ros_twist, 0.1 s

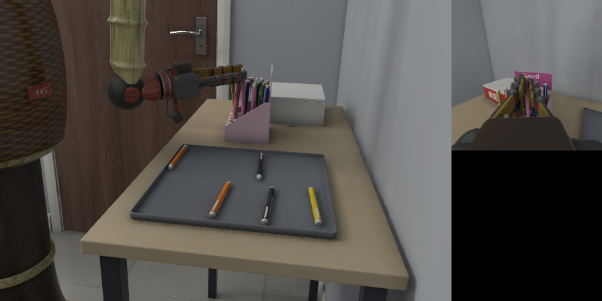R 512 327 164, 63 78 6, 78 -63 -3, 9. Base. Camera 893 -656 347, -36 87 -34, 92 39 2

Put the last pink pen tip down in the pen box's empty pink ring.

twist: {linear: {x: 0.011, y: 0.014, z: -0.087}, angular: {x: -0.09, y: 0.05, z: 0.00}}
gripper: {position: 0.000}
cmd_vel: {linear: {x: 0.000, y: 0.000}, angular: {z: 0.00}}
